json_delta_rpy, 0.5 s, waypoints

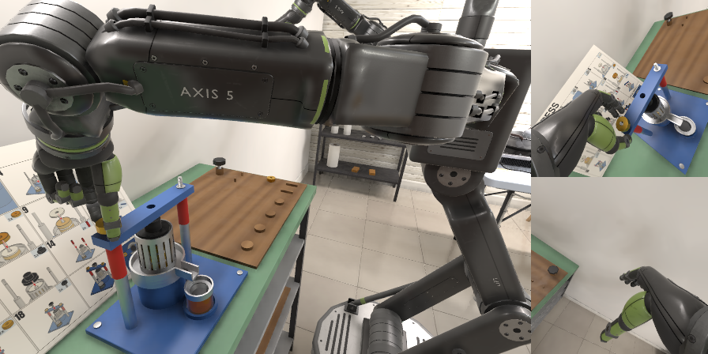R 548 -220 415, 0 0 -100, 100 0 0, 96, tips 15 -12 123, 21 106 124, 4 106 125, -13 107 122, -28 104 102. L 493 599 208, -3 1 -100, -87 50 3, 42, tips 15 -18 124, 24 -74 125, 6 -74 125, -10 -40 64, -21 -39 57. Base. Camera 193 816 416, 32 -85 -41, -93 -37 4

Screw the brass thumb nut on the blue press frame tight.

{"right": {"position": {"x": -1.0, "y": -0.1, "z": 0.4}}, "left": {"position": {"x": -3.5, "y": -1.6, "z": -0.2}, "rotation": {"roll": 0.9, "pitch": -0.7, "yaw": 45.2}, "grip": 0.41, "thumb": {"thumb_x": -0.4, "thumb_y": -1.0, "thumb_z": 0.2}, "index": {"index_x": 0.0, "index_y": 0.2, "index_z": 0.0}, "middle": {"middle_x": 0.0, "middle_y": 1.0, "middle_z": -0.7}, "ring": {"ring_x": -0.1, "ring_y": -0.1, "ring_z": 1.1}, "little": {"little_x": 0.0, "little_y": 0.2, "little_z": 2.3}}}
